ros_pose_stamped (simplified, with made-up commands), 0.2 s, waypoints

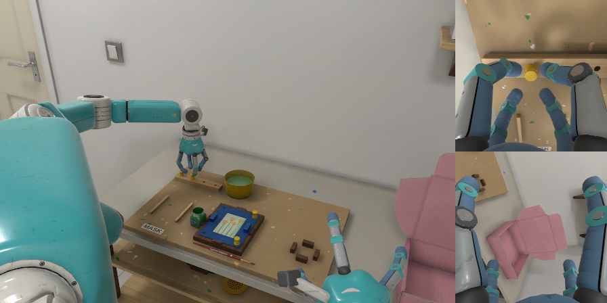R 438 -284 361, 59 78 -22, 78 -48 40, 126, tips 0 -73 123, 72 0 123, 0 72 123, -72 0 123. L 477 509 73, 0 1 -100, 100 -9 0, 33, tips 0 23 123, 23 0 123, 0 -23 123, -23 0 123. Base. Camera 104 -590 771, 37 80 -48, 91 -41 1
right_pose: {position: {x: 0.4379, y: -0.2837, z: 0.3613}, orientation: {x: -0.610, y: -0.487, z: -0.606, w: 0.153}}
right_gripper: {position: 0.1261}
right_thumb: {thumb_x: 0.0000, thumb_y: -0.0725, thumb_z: 0.1232}
right_index: {index_x: 0.0724, index_y: 0.0000, index_z: 0.1233}
right_middle: {middle_x: 0.0000, middle_y: 0.0724, middle_z: 0.1233}
right_ring: {ring_x: -0.0724, ring_y: 0.0000, ring_z: 0.1233}
left_pose: {position: {x: 0.4772, y: 0.5095, z: 0.0726}, orientation: {x: -0.739, y: -0.674, z: -0.001, w: 0.004}}
left_gripper: {position: 0.0328}
left_thumb: {thumb_x: 0.0000, thumb_y: 0.0228, thumb_z: 0.1233}
left_index: {index_x: 0.0227, index_y: 0.0000, index_z: 0.1230}
left_middle: {middle_x: 0.0000, middle_y: -0.0234, middle_z: 0.1228}
left_ring: {ring_x: -0.0233, ring_y: 0.0000, ring_z: 0.1233}
base: {forward: 0.0000, left: 0.0000, turn_left: 0.000}

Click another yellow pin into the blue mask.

right_pose: {position: {x: 0.4380, y: -0.2837, z: 0.3612}, orientation: {x: -0.610, y: -0.487, z: -0.607, w: 0.153}}
left_pose: {position: {x: 0.4774, y: 0.5104, z: 0.0582}, orientation: {x: -0.739, y: -0.674, z: -0.001, w: 0.004}}
left_gripper: {position: 0.0239}
left_thumb: {thumb_x: 0.0000, thumb_y: 0.0178, thumb_z: 0.1233}
left_index: {index_x: 0.0178, index_y: 0.0000, index_z: 0.1230}
left_middle: {middle_x: 0.0000, middle_y: -0.0194, middle_z: 0.1228}
left_ring: {ring_x: -0.0183, ring_y: 0.0000, ring_z: 0.1233}
